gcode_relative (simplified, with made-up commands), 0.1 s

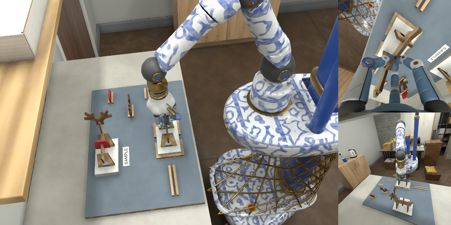R 453 78 956, -6 -2 -100, 100 1 -6, 2, tips 0 -12 146, 4 5 145, -7 5 144. Base. Camera 463 806 1858, -3 -65 -76, -99 10 -6

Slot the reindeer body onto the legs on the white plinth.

G91 G1 X-0.4 Y-0.2 Z0.3 A0.0 B0.0 C0.0 S0.0
M100 (thumb) 0.0 -4.1 1.5
M100 (index) 3.6 2.6 1.7
M100 (middle) -3.5 2.1 1.6
